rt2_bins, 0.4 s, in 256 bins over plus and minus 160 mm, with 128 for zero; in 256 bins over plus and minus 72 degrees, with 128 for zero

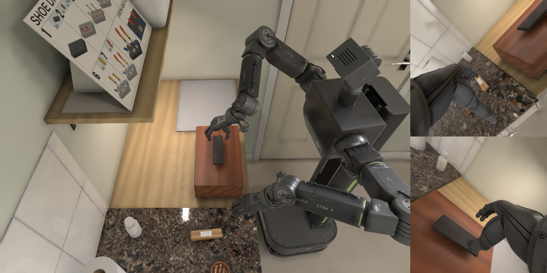R 525 -19 215, 3 0 -100, 99 -16 2, 54, tips 13 6 104, 20 73 105, 5 73 105, -9 34 55, -18 32 50. L 468 285 190, 0 0 -100, -97 25 0, 81, tips 13 10 103, 18 -89 104, 3 -90 105, -11 -90 102, -24 -88 86. Base. Camera 645 666 1088, -6 -62 -78, -99 14 -3

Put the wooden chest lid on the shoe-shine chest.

1 128 128 128 128 128 128 83 128 128 128 128 128 128 128 128 128 128 128 128 128 128 128 128 128 128 128 128 128 0 128 128 128 128 128 128 128 128 128 128 128 128 128 128 128 128 128 128
